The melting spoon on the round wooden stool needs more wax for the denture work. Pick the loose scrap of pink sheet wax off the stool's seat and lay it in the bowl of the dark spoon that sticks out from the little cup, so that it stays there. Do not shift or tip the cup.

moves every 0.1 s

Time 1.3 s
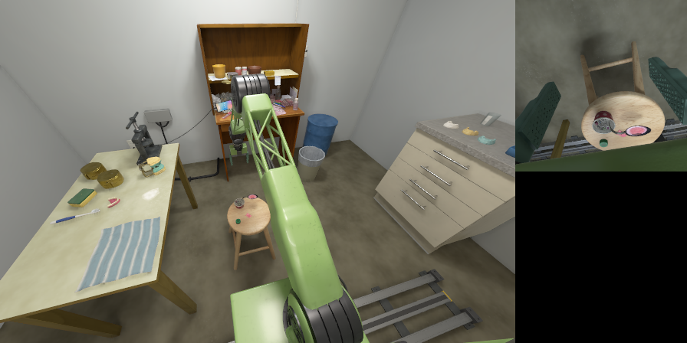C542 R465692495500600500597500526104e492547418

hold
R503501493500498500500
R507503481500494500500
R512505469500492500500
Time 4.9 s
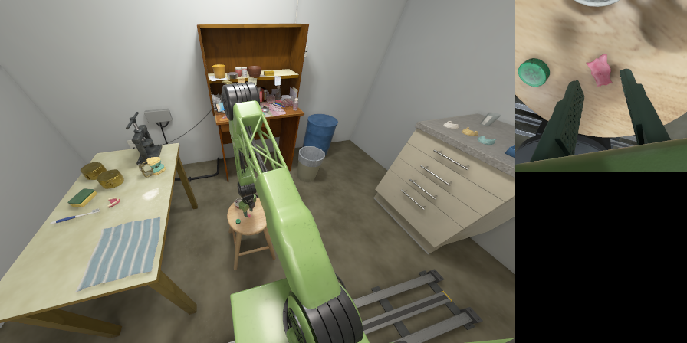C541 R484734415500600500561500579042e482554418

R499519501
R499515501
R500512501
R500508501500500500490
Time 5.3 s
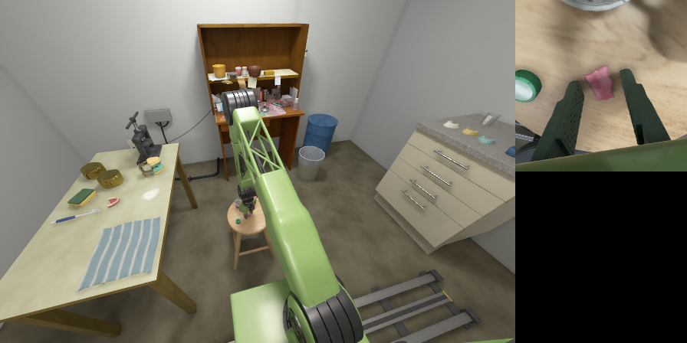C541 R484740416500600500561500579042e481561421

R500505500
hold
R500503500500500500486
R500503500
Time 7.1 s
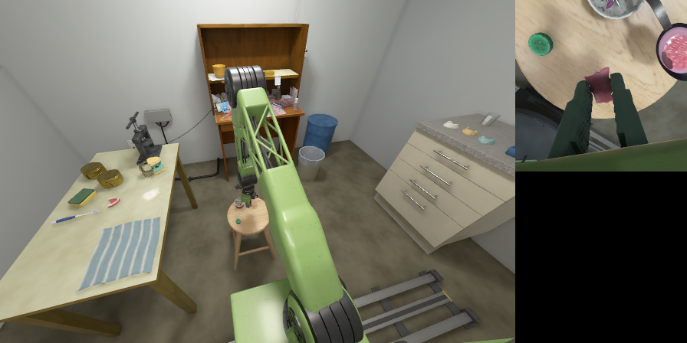C541 R485717421500600500528500596022e489538412

R512492540500483500500
R512501540500483500500
R510506532500484500500
R507504521500487500500
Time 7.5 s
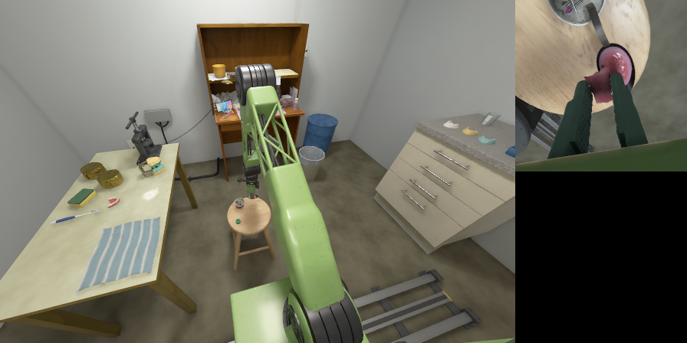C542 R490716437500600499503501600022e497539414

R503502511501493500500
hold
hold
hold
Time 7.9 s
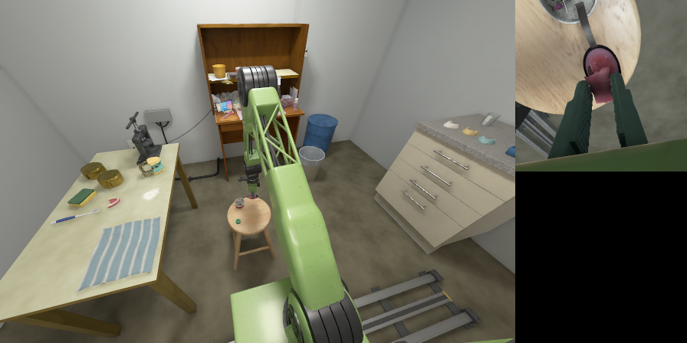C541 R490716440500600500497500600022e498540415

R500506500
R500511501
R500513502500499500500
R499510501
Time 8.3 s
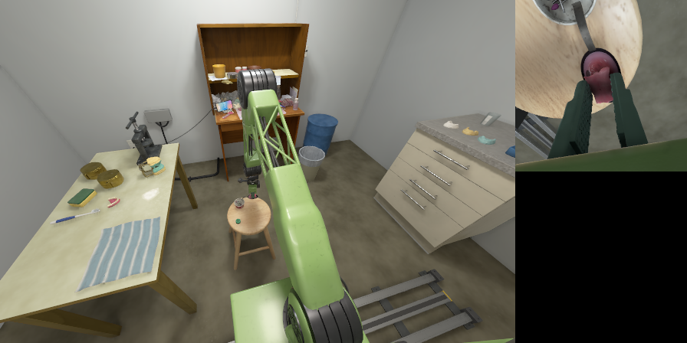C541 R490720440500600500496500600022e497543417

R499508501
R500505501
hold
hold
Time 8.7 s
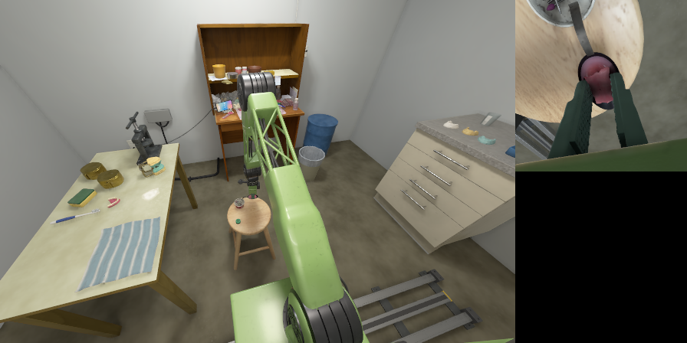C541 R490722440500600500496500600022e497545419

hold
R500500500500500500510
R500499500500500500506
R500498500
R500497500
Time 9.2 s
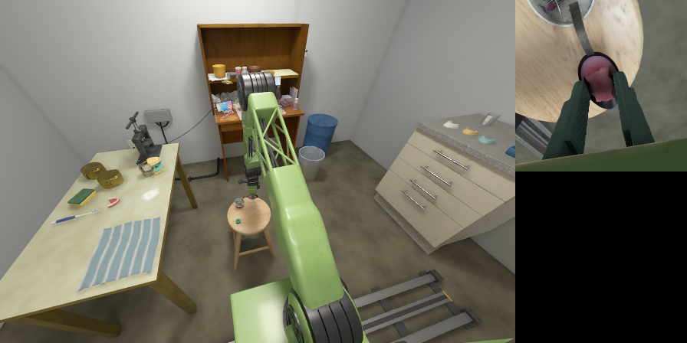C541 R490722440500600500496500600028e497545418

R500491500
R500481500500500500532
R500466500
R500456500
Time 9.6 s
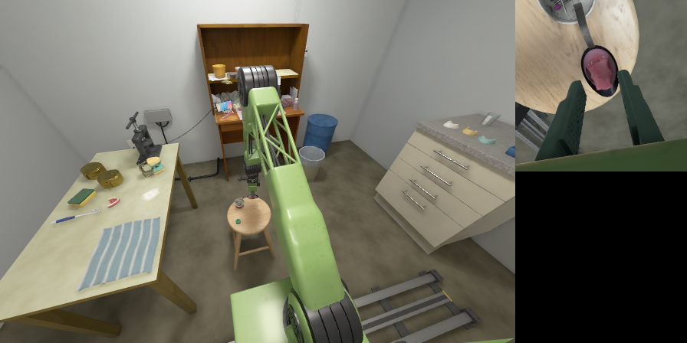C542 R490714440500600500496500600043e498538414

R500453500
R500460500
R500477500
R500492500
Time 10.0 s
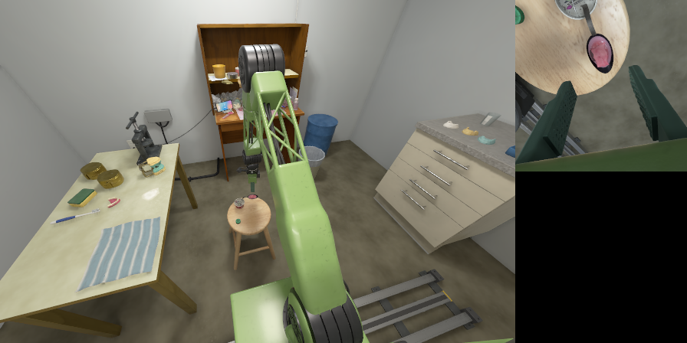C541 R490697441500600501496499600060e501524405

hold
hold
hold
hold
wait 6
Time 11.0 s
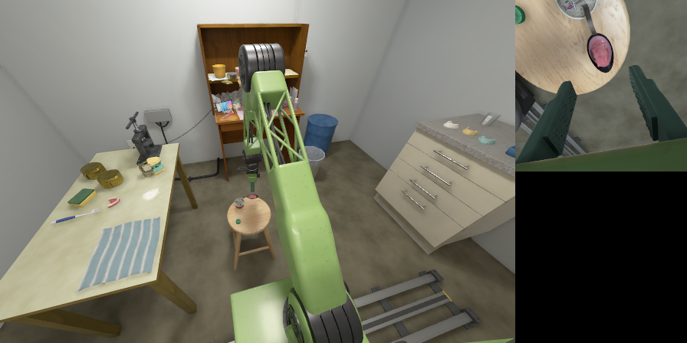C541 R490697440500600500496500600060e501524405

hold
hold
hold
hold
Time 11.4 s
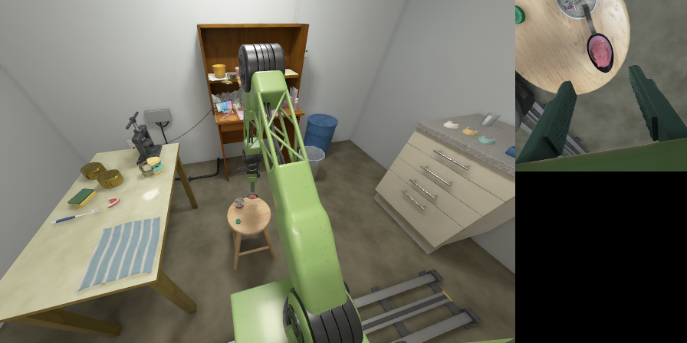C541 R490697440500600500496500600060e501524405

done
